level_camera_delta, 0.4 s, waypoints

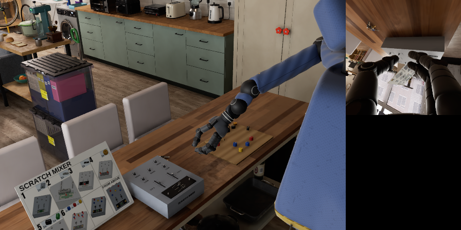R 75 918 1496, -71 69 -14, 40 24 -88, 22, tips 0 -23 176, 15 21 178, -15 22 178. Base. Camera 1087, -2 45 89, 100 5 0

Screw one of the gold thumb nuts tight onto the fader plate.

R565499631502523518500t500500500i500500500m500500500
